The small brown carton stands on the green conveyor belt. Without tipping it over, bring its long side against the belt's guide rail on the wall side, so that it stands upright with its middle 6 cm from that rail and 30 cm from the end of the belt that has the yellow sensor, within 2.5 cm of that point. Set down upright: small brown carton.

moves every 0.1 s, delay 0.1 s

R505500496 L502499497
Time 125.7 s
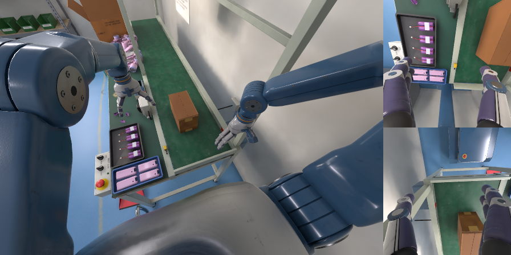C557 R544626316501600499407501464126t500425646i512574647m488574647e600517280 L437617351501600499592499539126t500575645i512426647m488426647e452527273

R499499496
R489500501
R477502510
R465502518
R459503525501500501500
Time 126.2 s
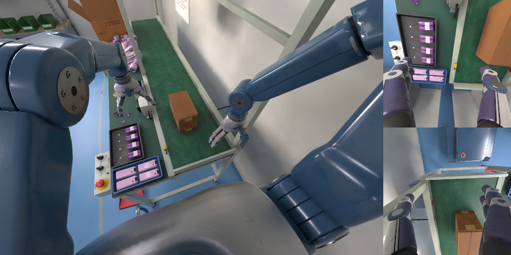C557 R534627320503600498406502465126t500425646i512574647m488574647e562501281 L437617352501600499592499539126t500575645i512426647m488426647e452527274

R459504530502500502500
R463503532501500503500
R465503535
R467503536
R467503539
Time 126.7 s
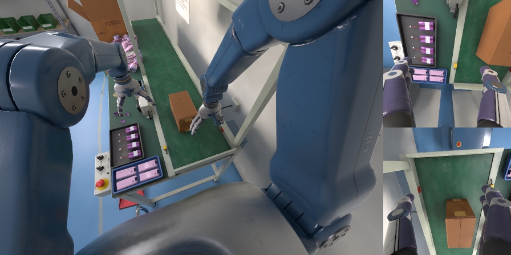C557 R514629339501600499406501465126t500425646i512574647m488574647e529507286 L437617351501600499592499538126t500575645i512426647m488426647e452527274

R469502540501500502500
R473502540
R476502541
R477502541
R478503543
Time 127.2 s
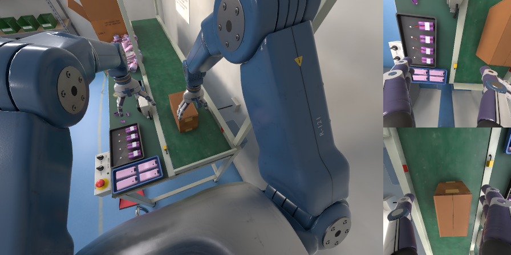C557 R500631359500600499406500465126t500425646i512574647m488574647e523516296 L438617351501600499592499538126t500575645i512426647m488426647e452527274

R479503542
R480502542
R482502540
R488504530
R493507518499500500500
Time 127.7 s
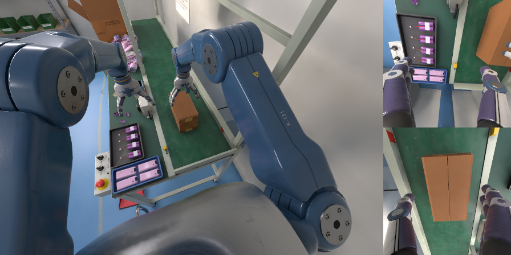C557 R488633384500600499406500465126t500425646i512574647m488574647e520540312 L438617351501600499592499538126t500575645i512426647m488426647e453527273

R498506506
hold
R503502492
hold
R504505489498500499500
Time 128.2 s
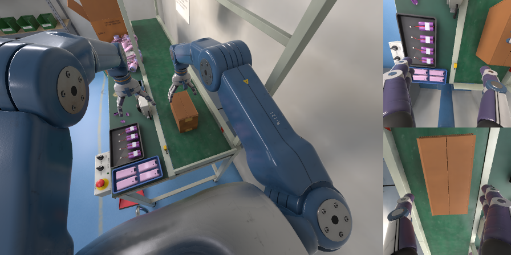C557 R487634389499600500406499465126t500425646i512574647m488574647e520546315 L438617352501600499592499538126t500575645i512426647m488426647e452527274

hold
hold
R505516486
R505525485498500499500
R505531485
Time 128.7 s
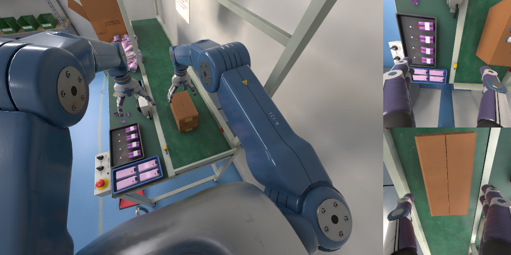C557 R486638388500600500406500466126t500425646i512574647m488574647e519548315 L438617352501600499592499538126t500575645i512426647m488426647e452527274

R505533486
R505534486
R505532487t500505500i500494500m500494500
R505524488t500512500i500488500m500488500
R506518487498500499500t500511500i500489500m500489500
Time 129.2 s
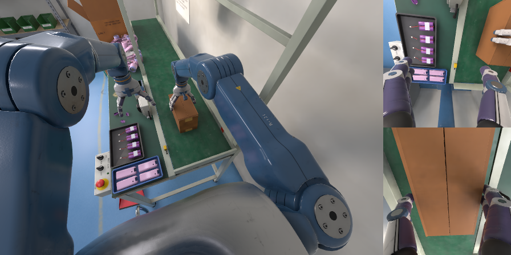C557 R487652387500600499406500466119t500431646i512567647m488567647e518555317 L438617351501600499592499538126t500575645i512426647m488426647e453527273

R505511488t500510499i500491499m500491499
Rt500498501i500500501m500500501
Rt500502503i500497502m500497502
Rt500508504i500494503m500494503
R506506486
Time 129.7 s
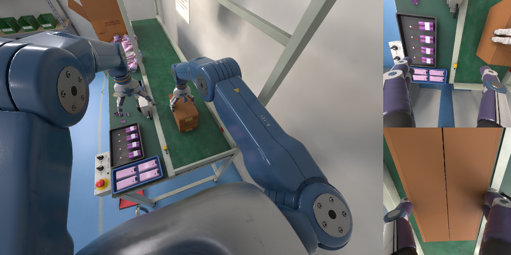C557 R486653388500600500406500466114t500434647i512564647m488564647e518557318 L438617352501600499592499538126t500575645i512426647m488426647e452527274

Rt500511501i500491501m500491501
R507506485
R509503486t500509501i500491501m500491501
R512498488
R518497490498500499500
R525499492499501499500
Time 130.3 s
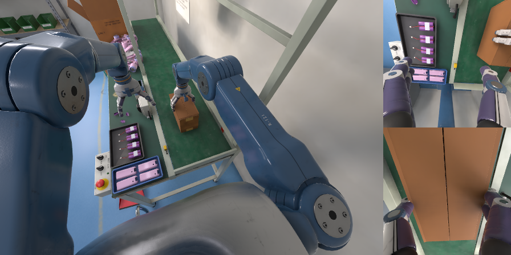C557 R488652388500600500406500466111t500436646i512563647m488563647e519555317 L438617351501600499592499538126t500575645i512426647m488426647e453527273

R534501495
R542501497499501499500
R545500499
R544500500500501500500
R540499500
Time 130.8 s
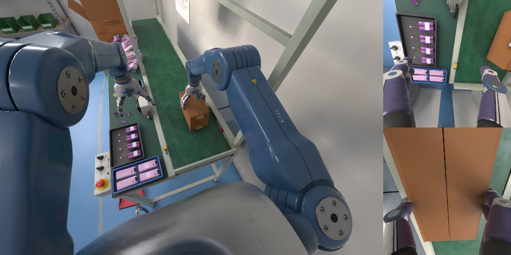C557 R505651390500600500406500467111t500436646i512563647m488563647e529549320 L438617351501600499592499538126t500575645i512426647m488426647e452527273

R535499500
R527499499
R519500499
R513501499
R509503498
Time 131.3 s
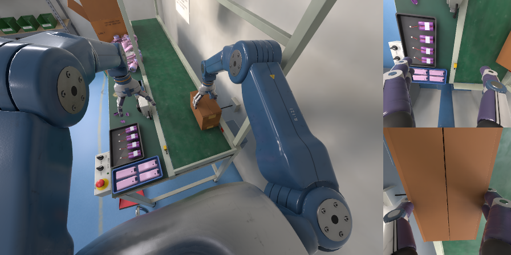C557 R521652392499600500405500467111t500436647i512563647m488563647e540547322 L438617351501600499592499538126t500575645i512426647m488426647e452527273

R507503498
R505503499t500506501i500493501m500492501
Rt500501500i500497501m500497501
R503502498t500497500i500500501m500500501
R503502497t500495500i500501501m500502501
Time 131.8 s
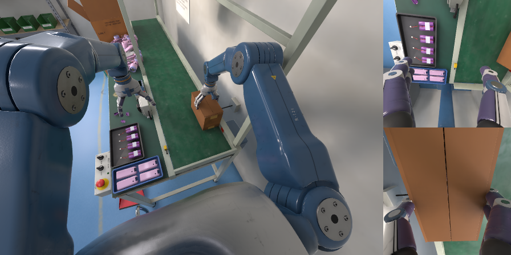C557 R523653393499600500406499467111t500438647i512566646m488566646e541548322 L438617352501600499592499538126t500575645i512426647m488426647e453527274

Rt500493500i500502501m500502501
Rt500491500i500506501m500505501
Rt500493499m500505501
Rt500496499i500503501
Ri500499501
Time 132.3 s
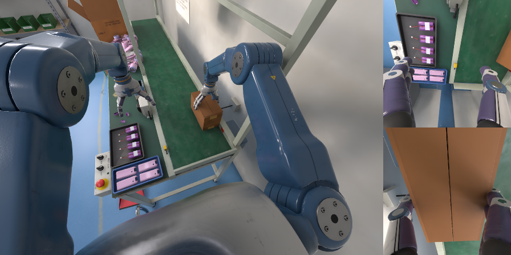C557 R523653393500600500405500467126t500426646i512577646m488578646e541548322 L438617352501600499592499538126t500575645i512426647m488426647e453527274

R502499497m500496501
Ri500496501
R502498497i500496501m500495501
R501496497i500496501
R501489497m500497501
R500481497i500498500
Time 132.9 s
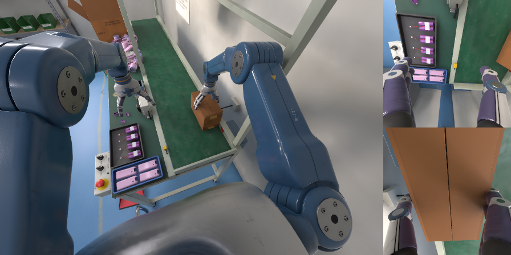C557 R523652392500600500405500467126t500425646i512574647m488573647e540547322 L438617351501600499592499538126t500575645i512426647m488426647e452527273

R497470496i500500499m500501500
R493462493
R488457492
R484459491i500501500
R484467491
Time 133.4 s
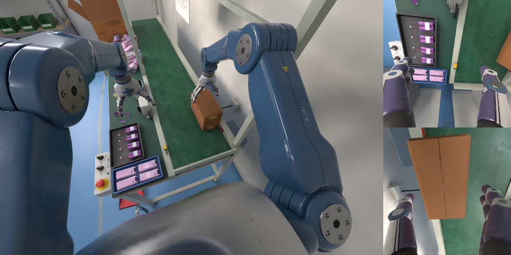C557 R517632390500600501405500467126t500426646i512574646m488574647e538535316 L438617352501600499592499538126t500575645i512426647m488426647e452527274

R488479492
R494490495
R499497497
hold
hold
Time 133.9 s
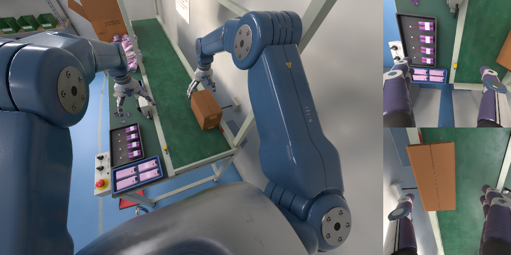C557 R513627389500600500405500468126t500426646i512574646m488574647e537532314 L438617351501600499592499538126t500575645i512426647m488426647e452527273

hold
hold
R502499497
hold
R502498497
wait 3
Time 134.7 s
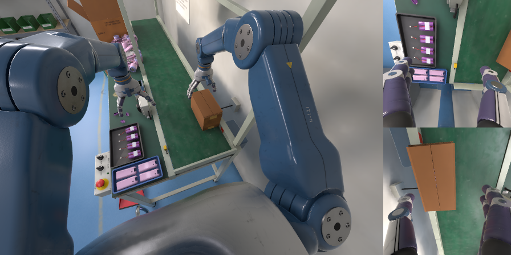C557 R513627388500600500405500467126t500426646i512574646m488574647e537532314 L438617351501600499592499538126t500575645i512426647m488426647e452527274

hold
hold
hold
R501499497
hold
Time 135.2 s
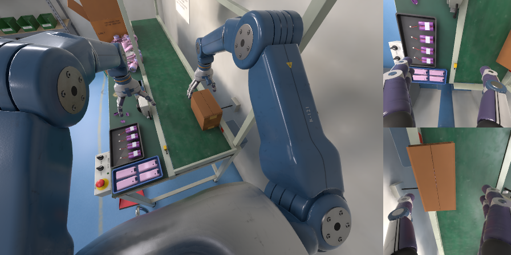C557 R513627388500600500405500467126t500426646i512574646m488574647e537532314 L438617351501600499592499538126t500575645i512426647m488426647e452527274

hold
hold
hold
hold
hold
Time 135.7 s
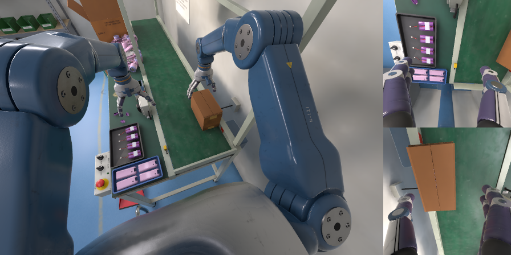C557 R513627388500600500405500467126t500426646i512574646m488574647e537532314 L438617351501600499592499538126t500575645i512426647m488426647e452527274

done
